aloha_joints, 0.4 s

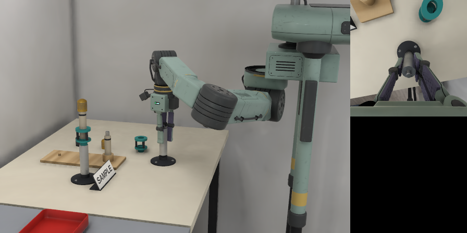R joints -78 99 71 136 70 97 -46, 538 45 87, 0 0 -100, -25 -97 0, 24. Torso joints 614. Base. Camera 172 1498 584, 21 -94 -28, -97 -22 1
[-1.353, 1.721, 1.234, 2.370, 1.227, 1.692, -0.808, 0.20, 0.614, 0.000, 0.000, 0.000]

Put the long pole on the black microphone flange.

[-1.346, 1.707, 1.234, 2.368, 1.233, 1.704, 0.035, 0.10, 0.613, 0.000, 0.000, 0.000]
